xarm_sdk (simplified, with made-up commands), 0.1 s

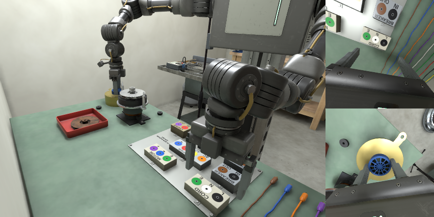R 388 -541 927, 1 0 -100, -74 -67 0, 59. L 640 153 960, 0 0 -100, 0 100 0, 110. Base. Camera 956 278 1253, -69 -60 -40, -67 74 3
right.set_servo_cartesian([387.6, -541.3, 927.4, -179.8, -0.4, -48.1])
right.set_gripper_position(454)
left.set_servo_cartesian([640.1, 153.2, 959.6, -180.0, 0.0, 180.0])
left.set_gripper_position(850)
base.move(0.0, 0.0, 0.0)

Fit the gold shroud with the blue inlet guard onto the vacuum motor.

right.set_servo_cartesian([387.9, -541.4, 928.2, -179.8, -0.3, -48.1])
right.set_gripper_position(406)
left.set_servo_cartesian([640.4, 153.3, 959.4, -180.0, 0.0, 180.0])
base.move(-0.2, 0.0, 0.0)
